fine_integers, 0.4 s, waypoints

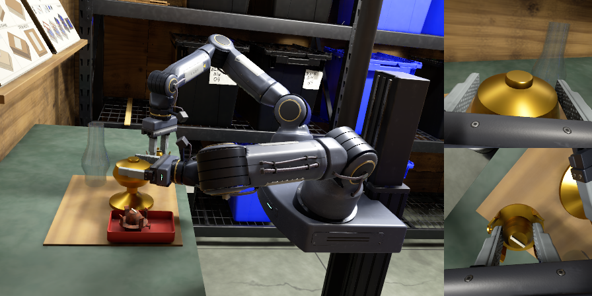R 486 -157 107, 0 0 -100, 66 75 0, 38. L 560 -32 123, 94 -35 -3, -35 -94 0, 99. Camera 526 1060 561, -18 -93 -32, -98 15 11
48555,-15664,10727,11087,29367,43,3794,56001,-3205,12301,20624,-3665,19979,9884

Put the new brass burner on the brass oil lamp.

48770,-15289,19587,6779,30697,42,2834,55996,-3224,12247,20649,-3665,19962,8918
